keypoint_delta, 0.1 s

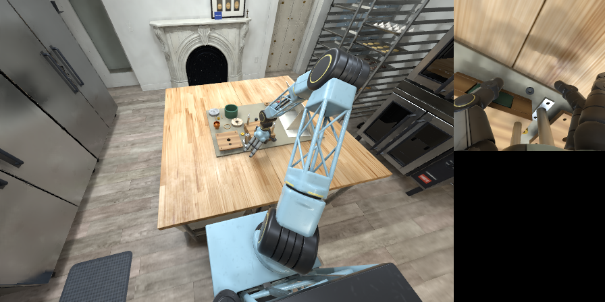R 244 841 742, -1 100 2, -78 0 -63, 103, tips 0 -64 175, 30 125 157, 0 62 178, -30 123 158. Base. Camera 1793, 0 77 64, 100 0 0

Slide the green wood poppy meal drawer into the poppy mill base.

R501481494509500508491500492t500492500i500500500m500506500r500502498 B500500500
